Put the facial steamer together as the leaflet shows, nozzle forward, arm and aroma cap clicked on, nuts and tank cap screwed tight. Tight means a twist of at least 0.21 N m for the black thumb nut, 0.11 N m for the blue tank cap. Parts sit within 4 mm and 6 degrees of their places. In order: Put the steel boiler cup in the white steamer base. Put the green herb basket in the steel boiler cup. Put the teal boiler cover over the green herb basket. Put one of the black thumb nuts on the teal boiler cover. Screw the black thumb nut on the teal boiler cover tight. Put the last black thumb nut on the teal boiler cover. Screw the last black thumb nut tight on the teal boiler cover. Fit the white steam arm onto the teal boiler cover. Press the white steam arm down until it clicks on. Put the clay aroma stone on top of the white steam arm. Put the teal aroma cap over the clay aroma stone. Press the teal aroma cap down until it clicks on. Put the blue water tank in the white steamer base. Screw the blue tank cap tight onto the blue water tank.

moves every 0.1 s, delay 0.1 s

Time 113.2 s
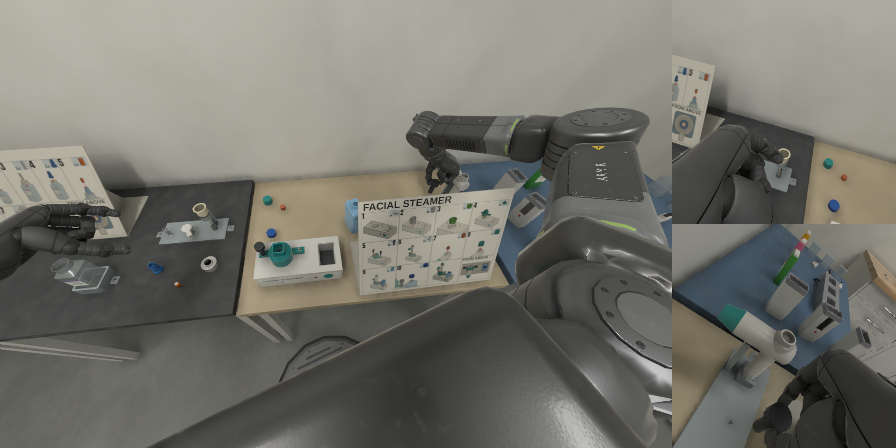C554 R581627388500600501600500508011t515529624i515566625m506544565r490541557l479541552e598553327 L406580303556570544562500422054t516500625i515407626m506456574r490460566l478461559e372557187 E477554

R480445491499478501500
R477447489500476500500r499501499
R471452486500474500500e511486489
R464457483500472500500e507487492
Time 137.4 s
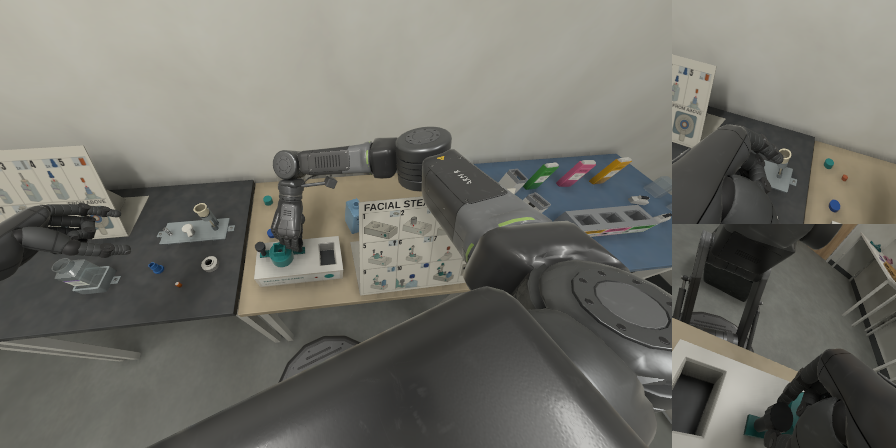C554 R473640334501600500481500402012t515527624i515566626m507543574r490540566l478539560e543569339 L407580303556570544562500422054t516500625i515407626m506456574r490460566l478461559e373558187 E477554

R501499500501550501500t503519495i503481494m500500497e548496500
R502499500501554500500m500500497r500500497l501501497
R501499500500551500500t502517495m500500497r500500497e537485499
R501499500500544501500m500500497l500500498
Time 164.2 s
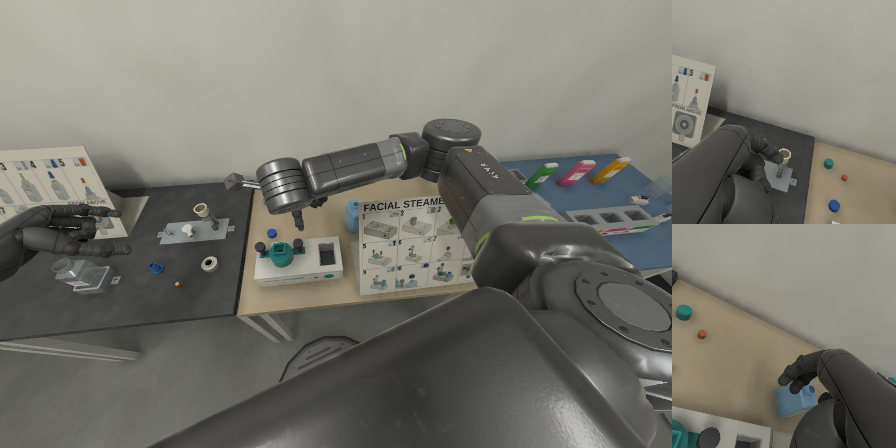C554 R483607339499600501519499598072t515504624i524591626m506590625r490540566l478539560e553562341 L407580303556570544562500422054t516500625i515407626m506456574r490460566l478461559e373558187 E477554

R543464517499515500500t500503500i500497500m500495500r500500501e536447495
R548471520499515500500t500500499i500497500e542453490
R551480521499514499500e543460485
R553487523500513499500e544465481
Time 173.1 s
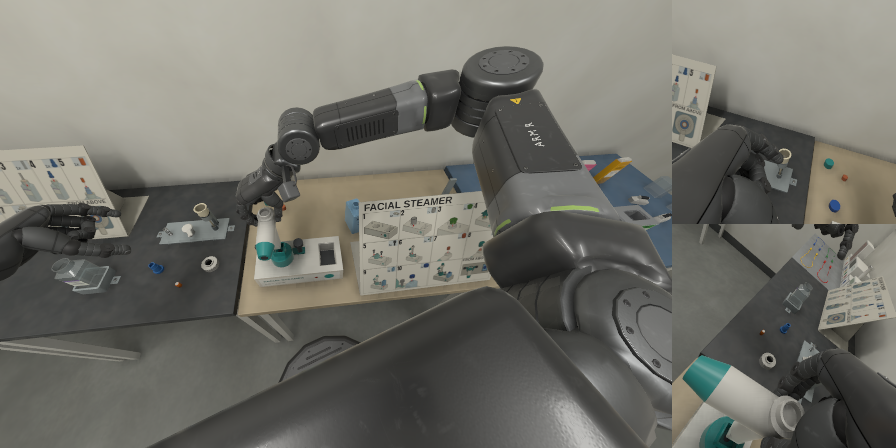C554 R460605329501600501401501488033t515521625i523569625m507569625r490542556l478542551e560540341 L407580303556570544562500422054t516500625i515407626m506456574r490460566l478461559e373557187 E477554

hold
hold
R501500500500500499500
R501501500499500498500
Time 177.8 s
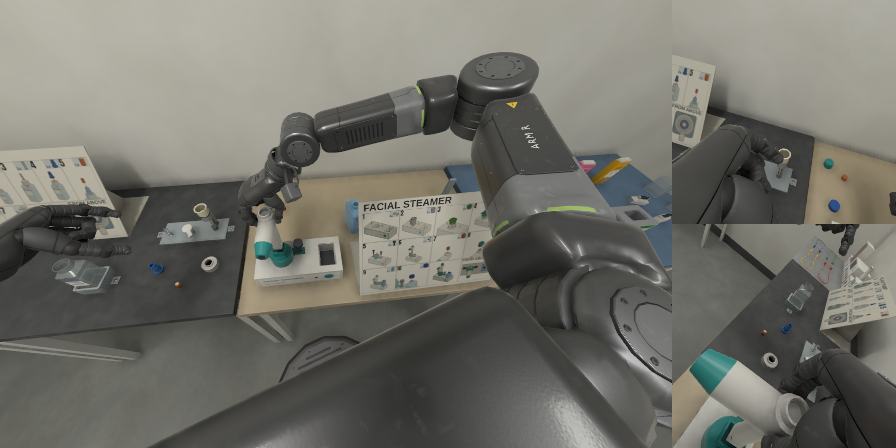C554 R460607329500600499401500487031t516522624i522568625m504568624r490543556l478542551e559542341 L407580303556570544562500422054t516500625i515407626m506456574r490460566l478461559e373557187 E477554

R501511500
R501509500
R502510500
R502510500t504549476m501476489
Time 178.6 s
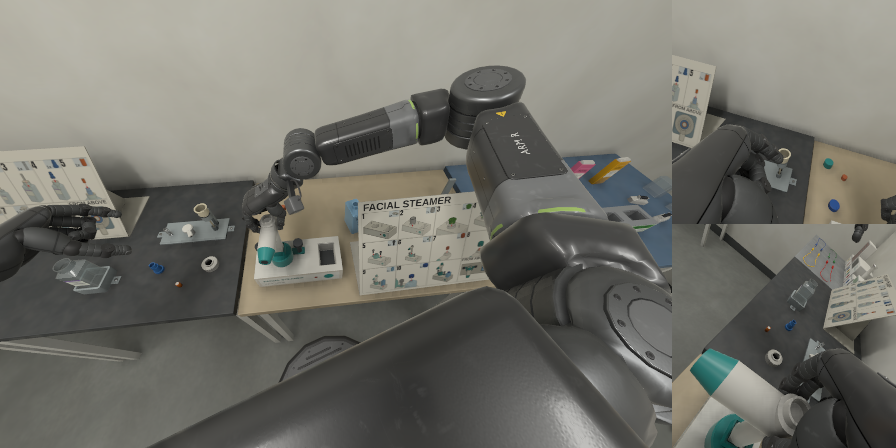C554 R459614330499600499401499487030t515522624i521567625m501567624r490543556l478542551e558546342 L406580303556570544562500422054t516500625i515407626m506456574r490460566l478461559e372558188 E477554

hold
Rt507544477i497475491m504479491
hold
hold
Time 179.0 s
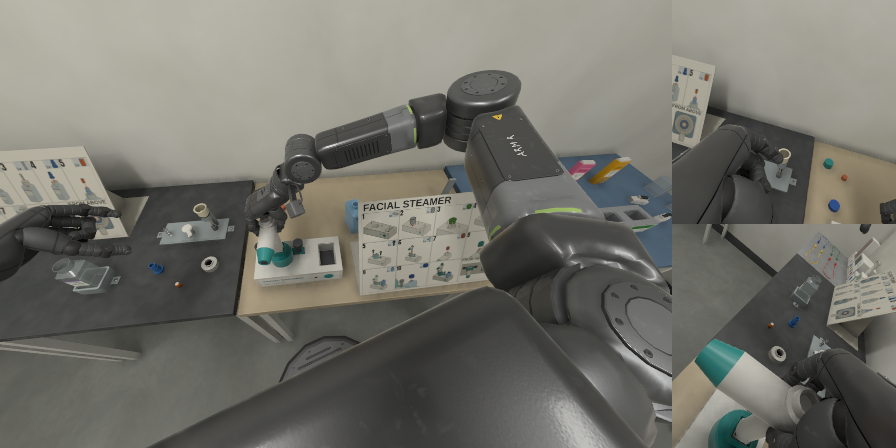C554 R460617329500600498401500487018t515530622i524564624m501562623r490543556l478542551e558548341 L406580303556570544562500422054t516500625i515407626m506456574r490460566l478461559e372557187 E477554

hold
R501501501501501500500t503524491i498486496m504488494e499496500
R502499500t501500500i501500500m501500500e500493500
Rt500499500i500501500m500501500
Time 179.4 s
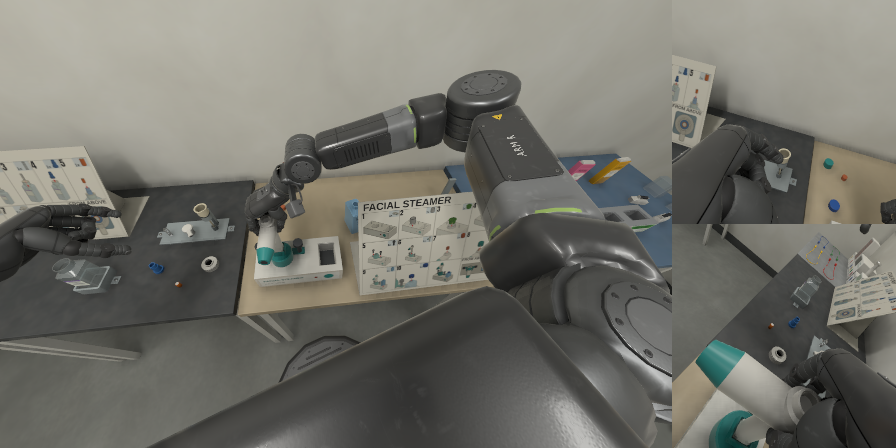C554 R460617329500600499401500487019t515529623i523565625m501562624r490543556l478542551e558546342 L406580303556570544562500422054t516500625i515407626m506456574r490460566l478461559e373558187 E477554

R501499500501500500500t500499500i500501500m499501500
Rt500499500i499502500m499502500
Rt500498500i500503500m499503500r500500501
Rt500492501i500509500m500511500r500498504l501498503
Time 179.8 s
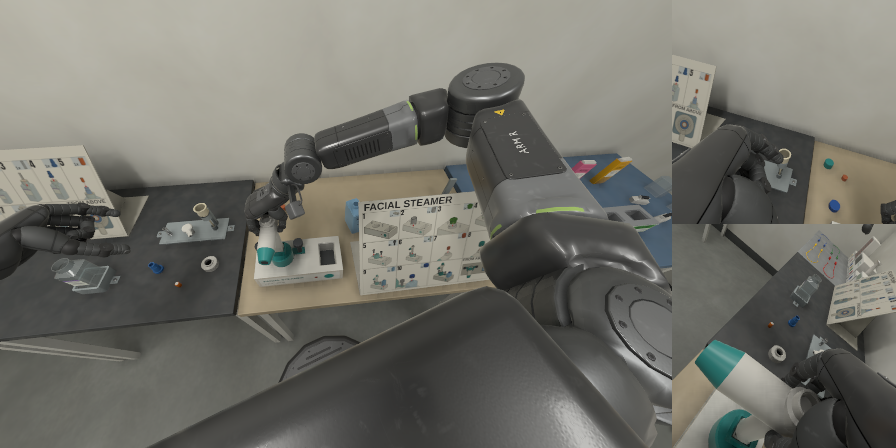C554 R460616329501600500401501487024t515526623i524567625m500563625r490543556l478542551e558545341 L407580303556570544562500422054t516500625i515407626m506456574r490460566l478461559e373557187 E477554

Rt500487501i500514500m502515500r500499504l500499502
Ri500511500m504513500r500499506l500498505
R501498500r500499505
R502491500m504503500r500499505l500500502
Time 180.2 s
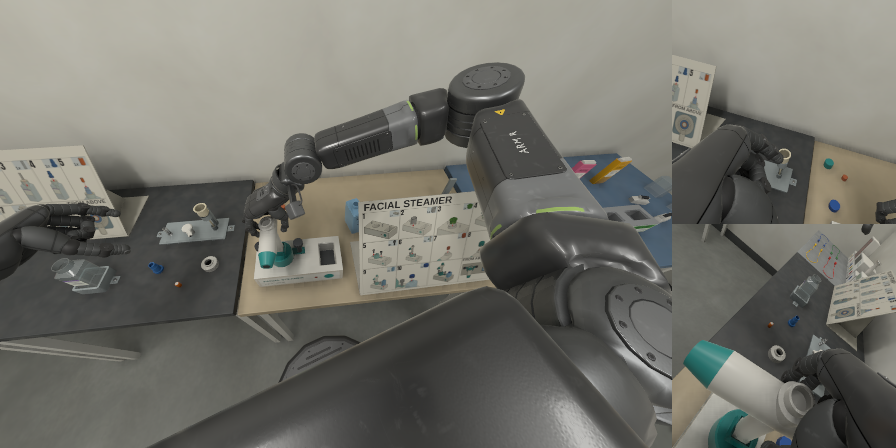C554 R460616329501600500401501487049t515515624i523580625m501578625r490541561l478540554e558545341 L407580303556570544562500422054t516500625i515407626m506456574r490460566l478461559e373557187 E477554

R502482499r500500502l501500502
R502477499m502501500r500500502
R502478498
R501479499l500500502
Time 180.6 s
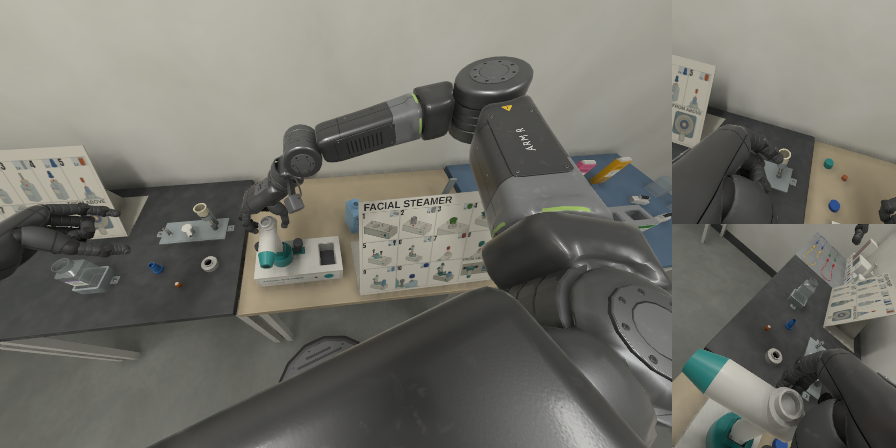C554 R460611329501600500401501487053t515512624i524581625m505581625r490540565l479539558e559543341 L407580303556570544562500422054t516500625i515407626m506456574r490460566l478461559e373557187 E477554

R501481499500499500500
R501487499
hold
hold
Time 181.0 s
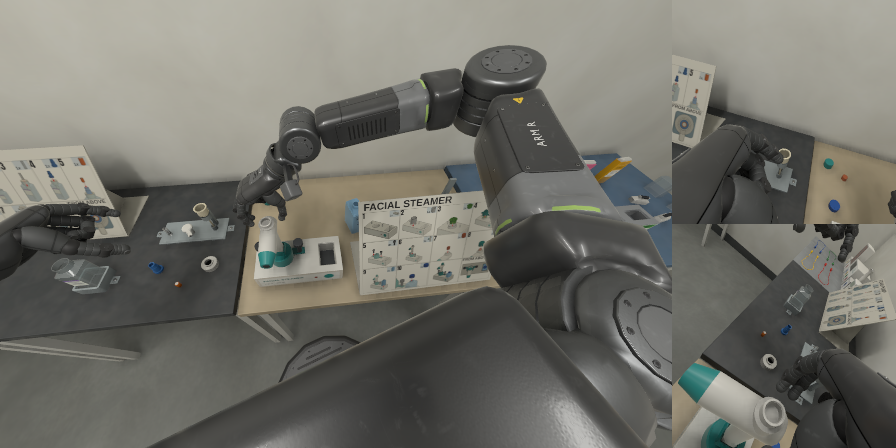C554 R460603328500600500401500486054t515512624i524581625m506581625r490540566l478539560e560540341 L407580303556570544562500422054t516500625i515407626m506456574r490460566l478461559e373557187 E477554

hold
R501500498t500506500i500495500m501496500
R501500495
R501500494i500495500m500496500
R501500495t500504500i500496500m500496500
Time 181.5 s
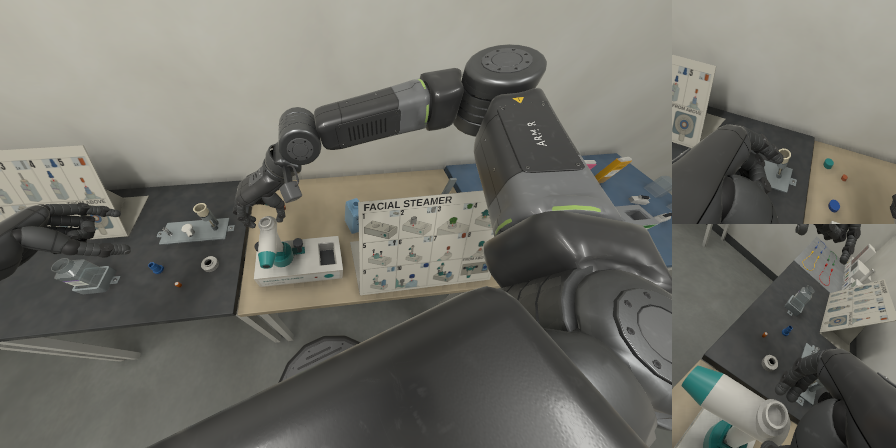C554 R460604327500600500401500486044t515518624i524576625m506577625r490540566l478539560e560540341 L407580303556570544562500422054t516500625i515407626m506456574r490460566l478461559e373557187 E477554

R501500497500501501500i500496500m500496500
Rt500503500i500496500m500496500
Rt500503500i500496500m500496500
Rt500503500i500496500m500496500
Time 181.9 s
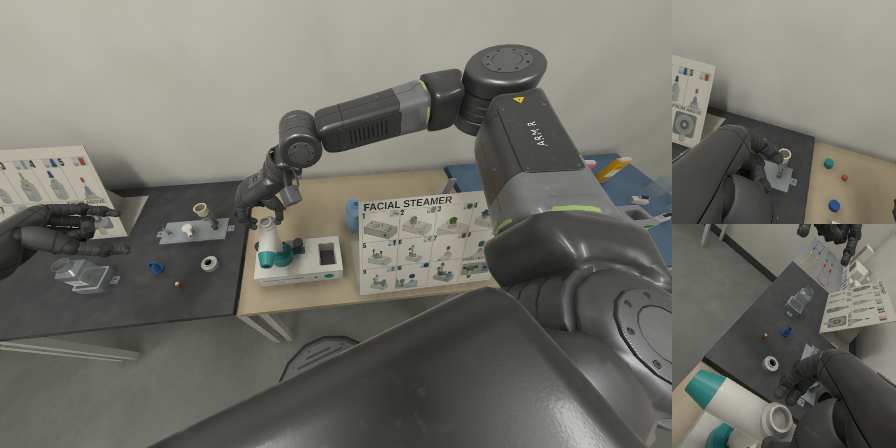C554 R460604326500600500401500487037t515521624i524572625m506573625r490540566l478539560e560540341 L407580303556570544562500422054t516500625i515407626m506456574r490460566l478461559e373557187 E477554

Rt500503500i500496500m500496500
Rt500503500i500496500m500496500
Rt500503500i500496500m500496500
Rt500503500i500496500m500496500
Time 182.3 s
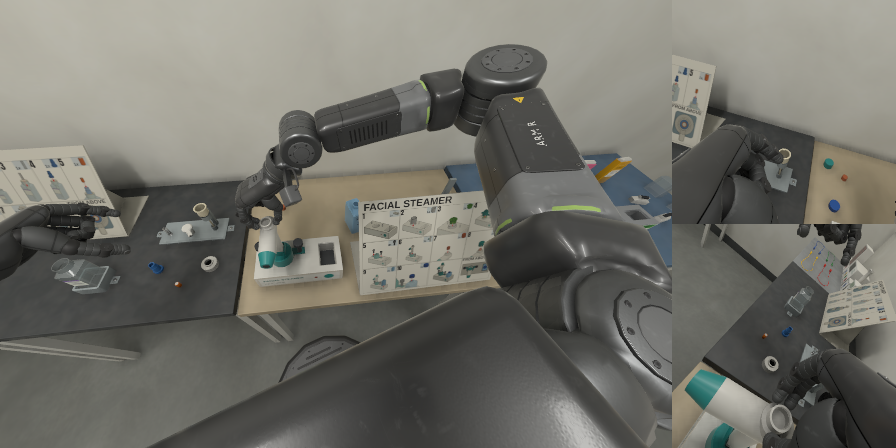C554 R460604326500600500401500487028t515524624i524567625m506568625r490540566l478539560e560540341 L407580303556570544562500422054t516500625i515407626m506456574r490460566l478461559e373557187 E477554

Rt500503500i500496500m500496500
R501499500t500499500i500496500m500501500
R501499502i500496500
R501500504i500496500
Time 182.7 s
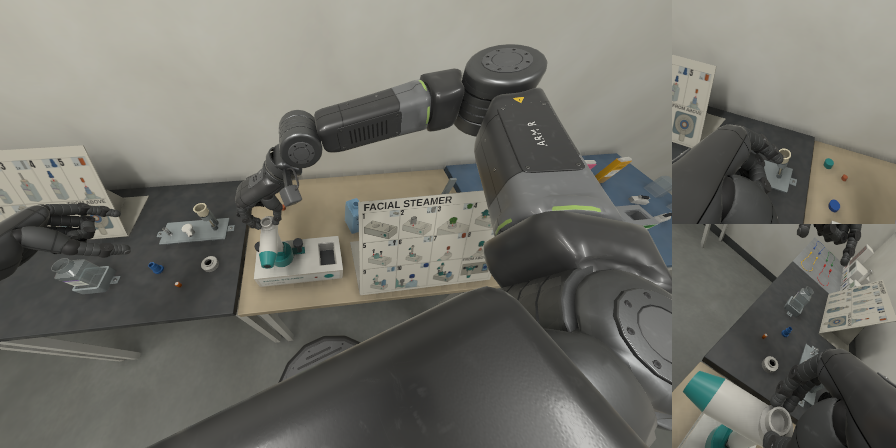C554 R460604326500600500401500487024t515525624i524562625m506566625r490540566l478539560e560540341 L407580303556570544562500422054t516500625i515407626m506456574r490460566l478461559e373557187 E477554

R501500506i500495500
R501500506i500495500e499499500
Rt501507499i500498499m500498499e500498500
Rt502519496i498494497m500493498r500500497l501500498
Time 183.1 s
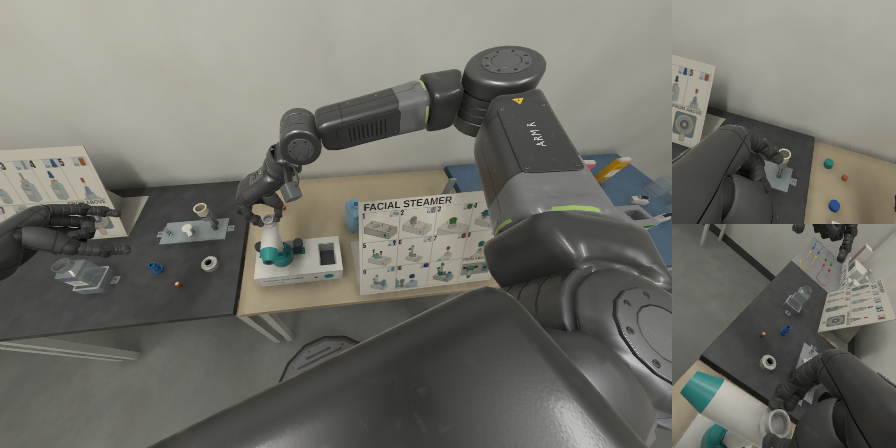C554 R460604328500600500401500487024t515523624i524558626m506567625r490540566l478539560e560540341 L407580303556570544562500422054t516500625i515407626m506456574r490460566l478461559e373558187 E477554

Rt503529491i497489495m499488496
Rt503529489i497483493m499488495r500500497l501500497
Rt503528489i497481492m499488495r500500497
R501501501t503528489m500488495r500500497l500500498
R501503501500499499500i496481492r500500497l500500498
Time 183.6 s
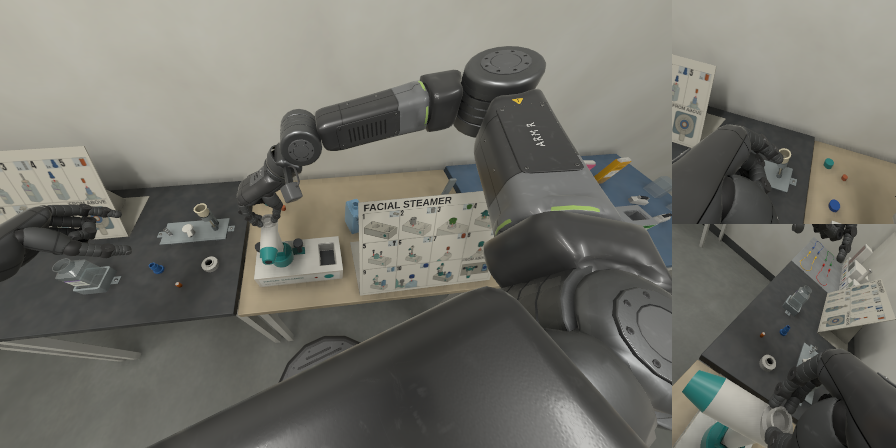C554 R460604328499600500401499487017t515529624i525560626m505564624r490540562l479539556e560540341 L407580303556570544562500422054t516500625i515407626m506456574r490460566l478461559e373558187 E477554

R502506500t502524491i496483493m500489496r500500497l500500498
R502509500t503528489i496481492m500488495l501501498
R503512501r500501497l500501498
R503516501
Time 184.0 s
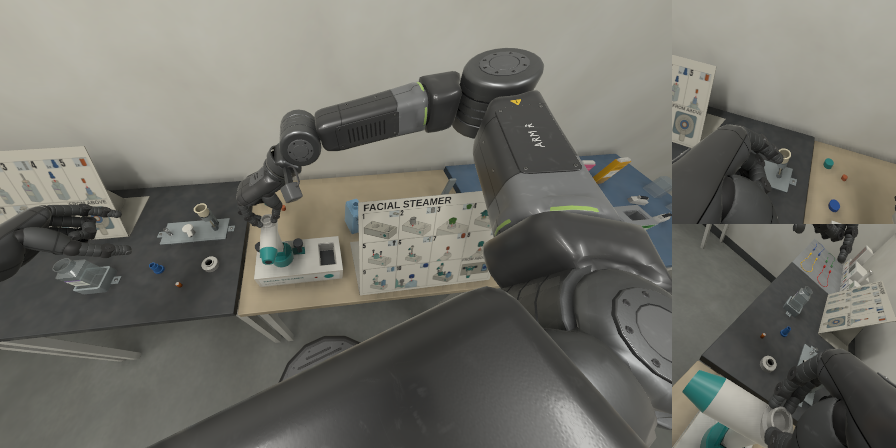C554 R459605329499600500401499486017t516529624i525560625m506563624r490540559l479540554e560541341 L407580303556570544562500422054t516500625i515407626m506456574r490460566l478461559e373558188 E477554

R503518501t503529488i495484493l500501498
R503521501
R503521502i496485494r499501499
hold
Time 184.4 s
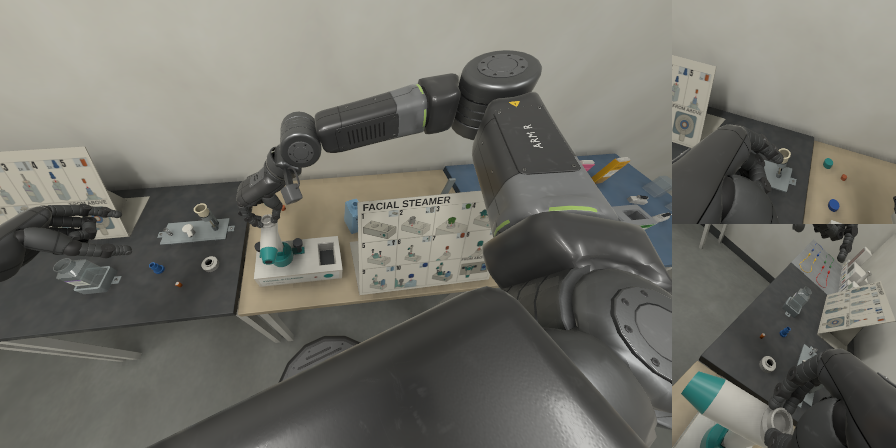C554 R459605329498600500401498487017t515528623i524558625m507562623r490541557l479541552e559542342 L406580303556570544562500422054t516500625i515407626m506456574r490460566l478461559e372558188 E477554

hold
R503521502m499490496r500502499
hold
R503519502
R503512502
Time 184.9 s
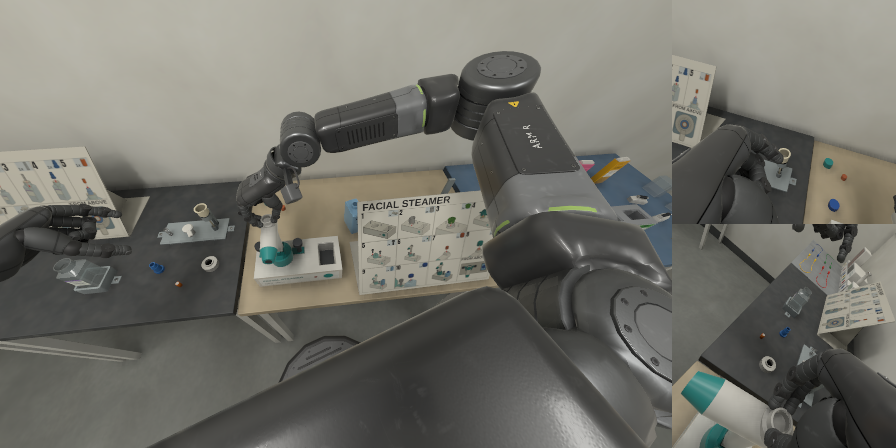C554 R459605329498600500401498486017t515528623i525558625m506562623r490543556l478541551e559542342 L406580303556570544562500422054t516500625i515407626m506456574r490460566l478461559e372558188 E477554

R503503502
R502497502e499492499
R502492501e500491499
R502491501
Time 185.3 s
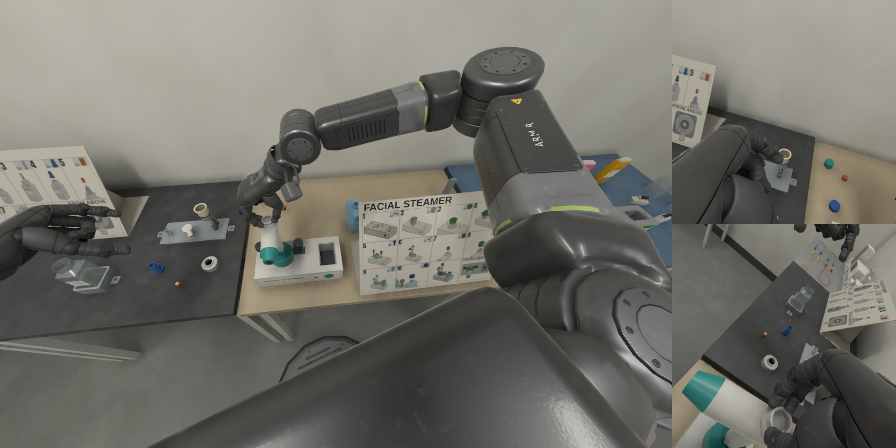C554 R460604328500600499401500486017t516529623i525560625m506563624r490543556l478541551e560540341 L407580303556570544562500422054t516500625i515407626m506456574r490460566l478461559e373557187 E477554

R501492501
Rt502526490i496486495m499486495
hold
hold
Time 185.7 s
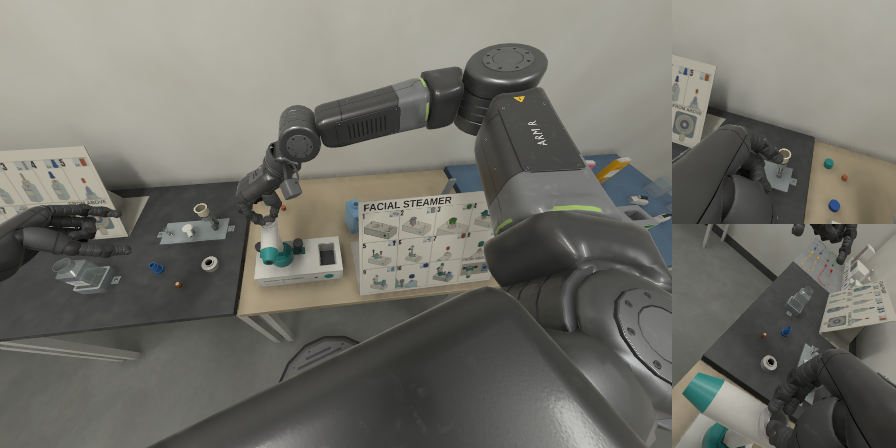C554 R460603328500600500401500486008t517535623i523555625m505563625r490543556l478541551e560539341 L407580303556570544562500422054t516500625i515407626m506456574r490460566l478461559e373557187 E477554

R501497502t502526488i497486493m500486493
R501496503
hold
hold
R501496502
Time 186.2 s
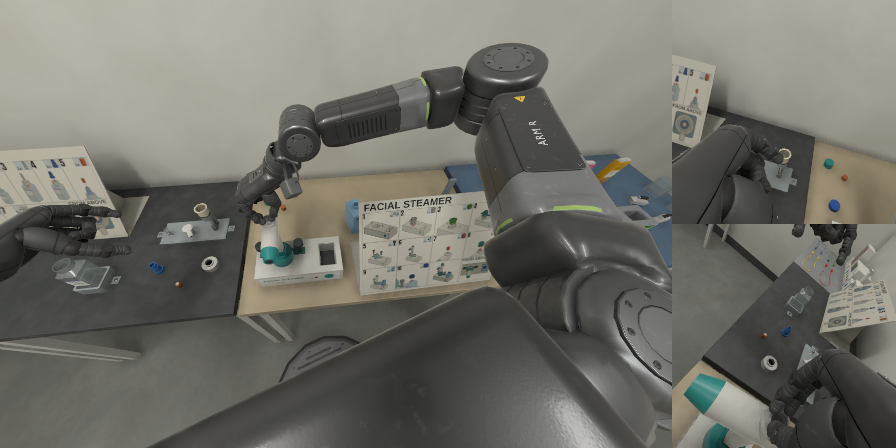C554 R460603328501600499401501486008t516535623i522555625m504562625r490543556l478541551e560539341 L407580303556570544562500422054t516500625i515407626m506456574r490460566l478461559e373558187 E477554

hold
hold
R501499500500500500500
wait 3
R501499500
hold
hold
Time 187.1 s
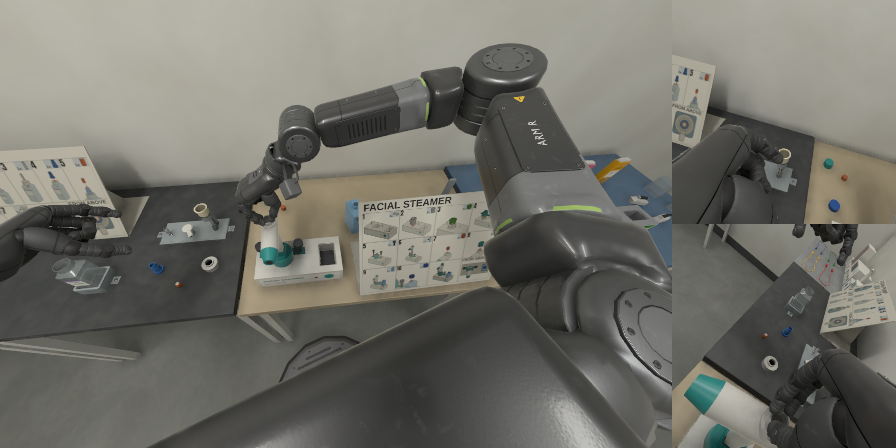C554 R460603328501600499401501486008t515535623i522555625m504562625r490543556l478541551e560539341 L407580303556570544562500422054t516500625i515407626m506456574r490460566l478461559e373558187 E477554

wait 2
R501498502500501500500t503522490i499488495m501488494r500500501
R501496503501501501500t501507497i501501499m501498498r500500503l500499501
R501496503t500489501i501516501m501510500r500498507l501498506
Rt499482502i501521501m501514501r500498508l501498507
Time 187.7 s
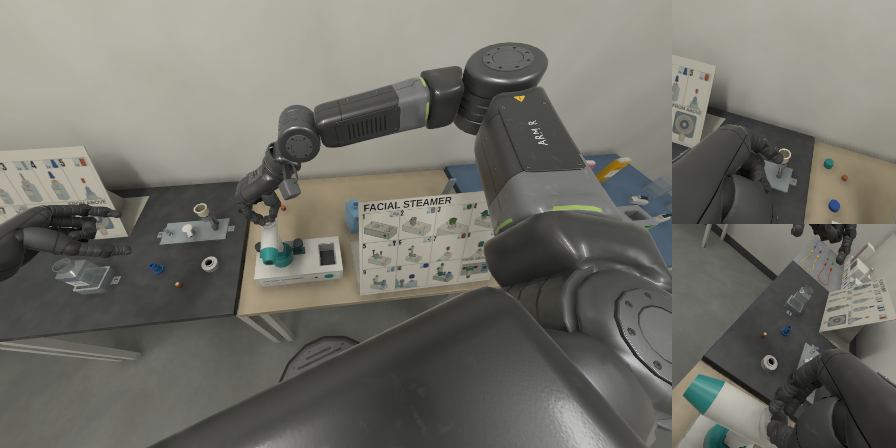C554 R460603328501600499401501487008t516535623i523555625m505563625r490543557l478541551e560539341 L407580303556570544562500422054t516500625i515407626m506456574r490460566l478461559e373558187 E477554

R501498501t499481502i501519501m501513501r500498506
Rt499490501i500508500l500500503
R500496500m501501500r500500502
R501491499r500500501
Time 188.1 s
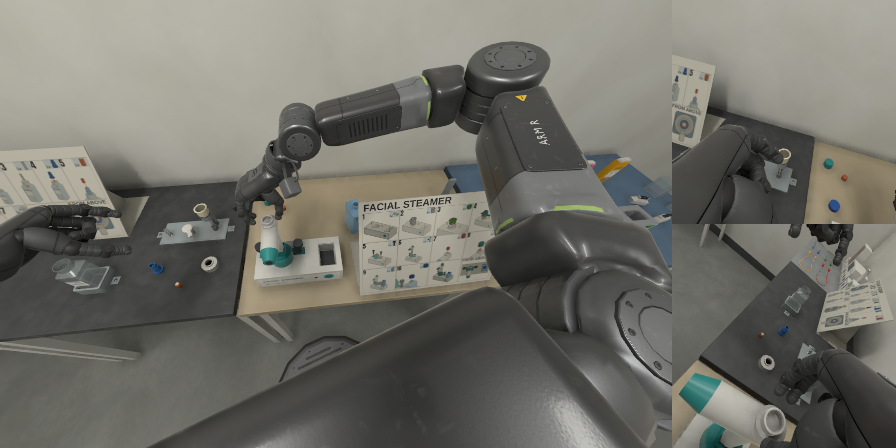C554 R460602328500600500401500487043t515518624i524576626m506577625r490540565l479539559e560539340 L407580303556570544562500422054t516500625i515407626m506456574r490460566l478461559e373557187 E477554

R503478499499500500500
R509468500497502500500
R524470504493511501500
R540480508489520502500e549492488
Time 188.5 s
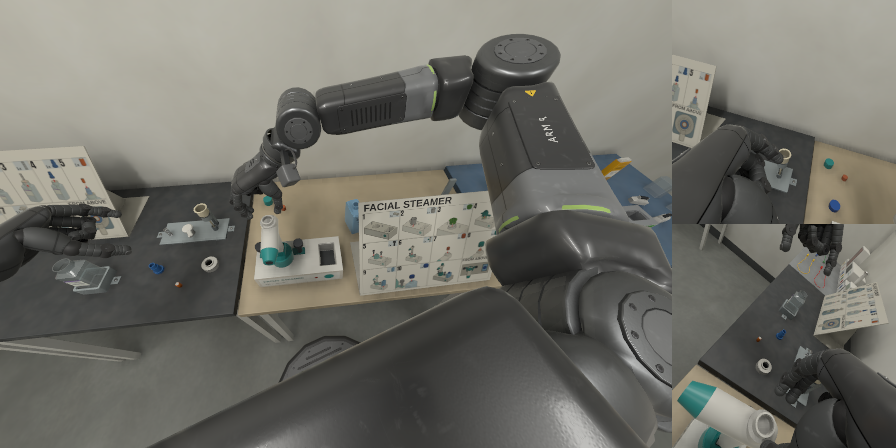C554 R461595328500600499401500488044t515517625i524576626m507576625r490540566l479539559e562536340 L407580303556570544562500422054t516500625i515407626m506456574r490460566l478461559e373557187 E477554

R550490511486526504500
R553494511485528504500
R554497511485528504500
R552497511486527505500
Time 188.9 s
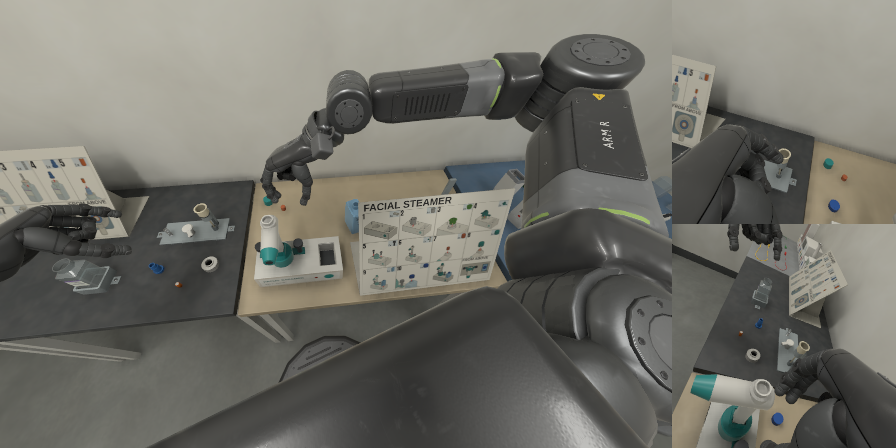C554 R479589332492598482402496522044t515517625i524576626m507576625r490540566l479539559e584536334 L407580303556570544562500422054t516500625i515407626m506456574r490460566l478461559e373558187 E477554

R552497510487527506500
R553498510488527507500
R554498510488527509500
R554498509489527510500
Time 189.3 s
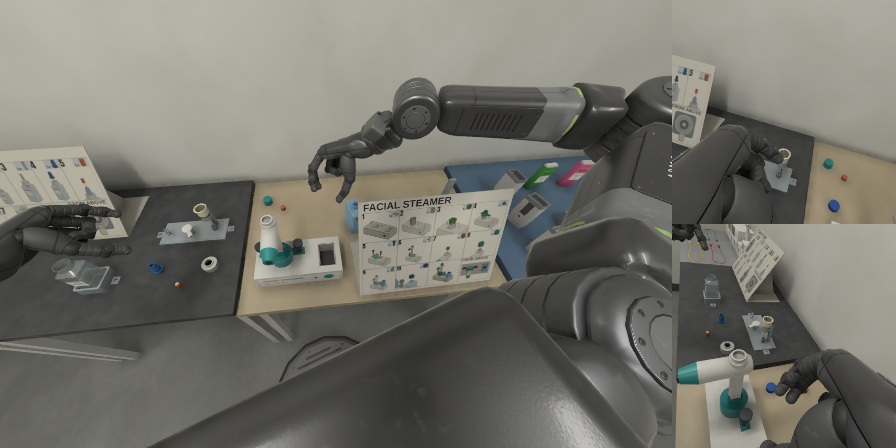C554 R499588336474592470418496558044t515517625i524576626m507576625r490540566l479539559e608542318 L406580303556570544562500422054t516500625i515407626m506456574r490460566l478461559e373557187 E477554

R553498509490527511500
R553498509491527511500
R551499508491526511500e527520436
R547498508492524511500e519519442
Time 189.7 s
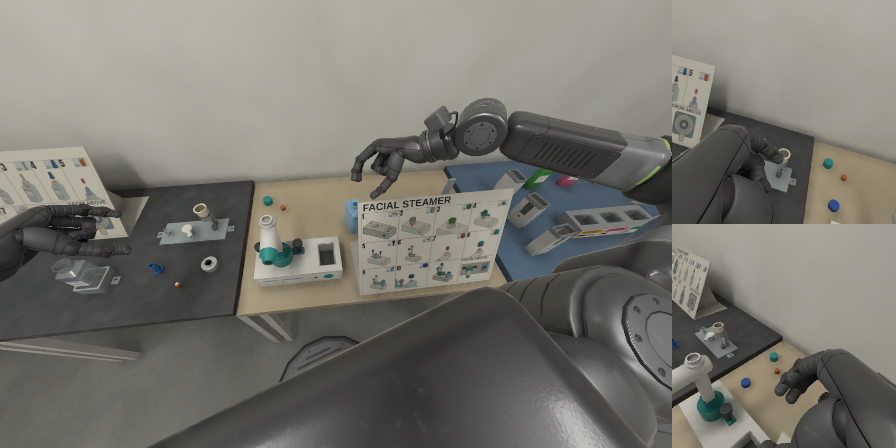C554 R520587340449581472447496585044t515517625i524576626m507576625r490540566l479539559e626551294 L406580303556570544562500422054t516500625i515407626m506456574r490460566l478461559e372557187 E477554

R537499506494520509500e511516454
R527500505496515506500e506510467
R513500503498507503500e502506484
R504499503499502501500
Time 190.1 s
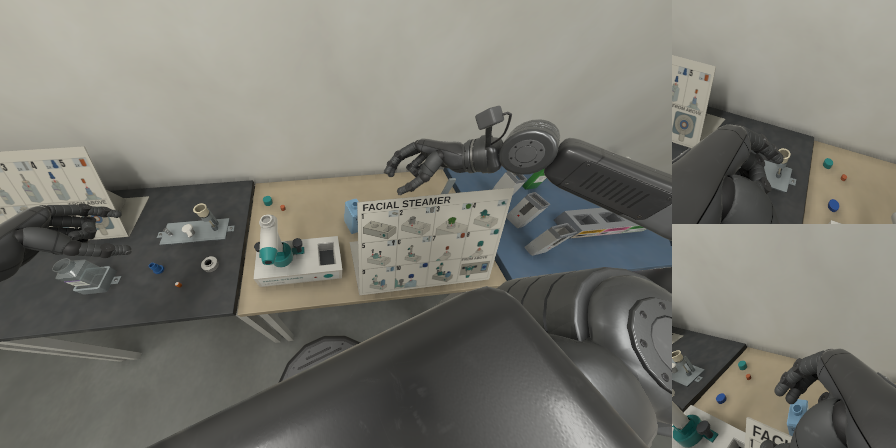C554 R535586343432571483474499597044t515517625i524576626m507576625r490540566l479539559e631557275 L406580303556570544562500422054t516500625i515407626m506456574r490460566l478461559e372557188 E477554

hold
R499500501
hold
hold
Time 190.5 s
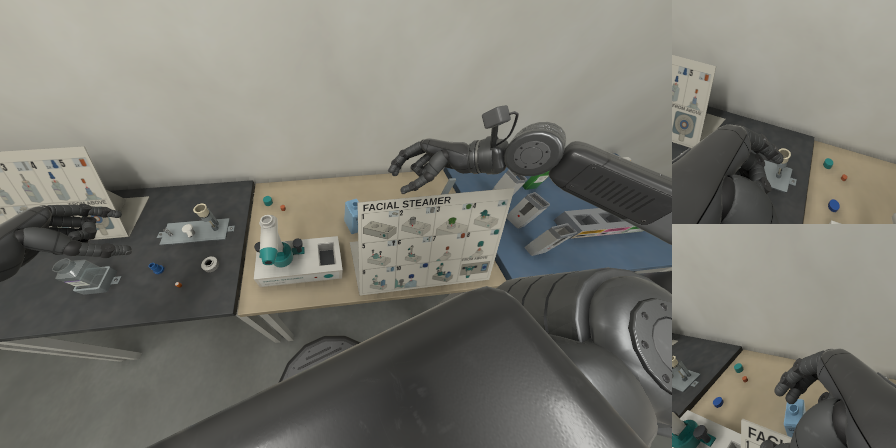C554 R536586344431571483476500597044t515517625i524576626m507576625r490540566l479539559e632558273 L406580303556570544562500422054t516500625i515407626m506456574r490460566l478461559e372558187 E477554

hold
R498500502
hold
hold
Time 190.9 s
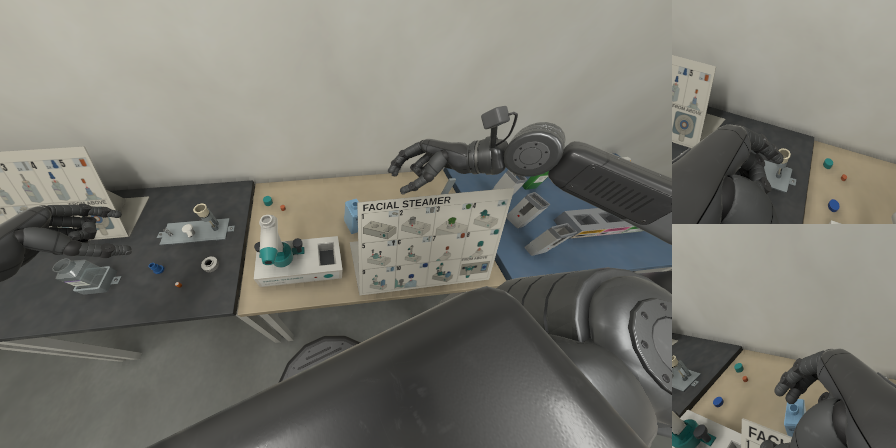C554 R536586344431571483476500597044t515517625i524576626m507576625r490540566l479539559e632558274 L406580303556570544562500422054t516500625i515407626m506456574r490460566l478461559e372557187 E477554

hold
hold
B501500496
B504500483
B509499465
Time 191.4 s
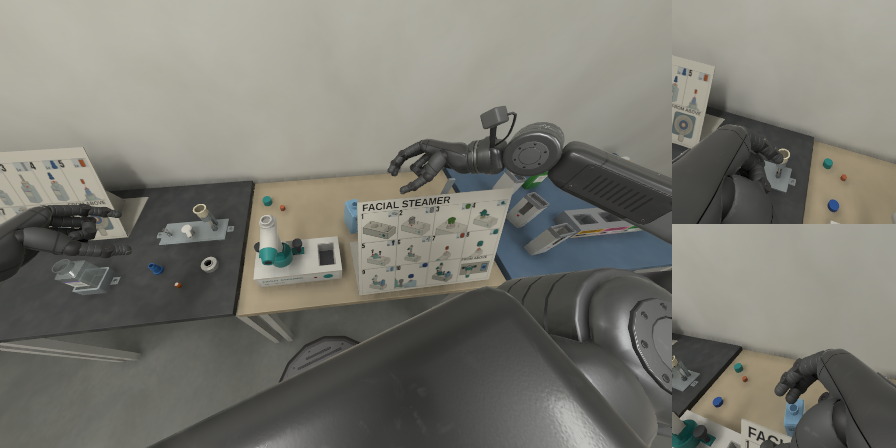C554 R536586344431571483476500597044t515517625i524576626m507576625r490540566l479539559e631558275 L406580303556570544562500422054t516500625i515407626m506456574r490460566l478461559e372557187 E477554

B513498448
B515497438
B516497433
B516497435
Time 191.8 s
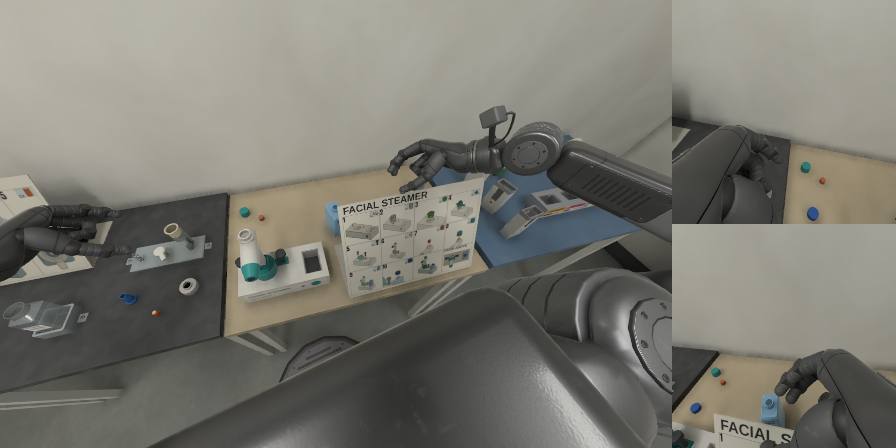C554 R536586344431571483476500597044t515517625i524576626m507576625r490540566l479539559e631558277 L406580303556570544562500422054t516500625i515407626m506456574r490460566l478461559e374558184 E477554

B513498445
B510499458
B505500475
hold
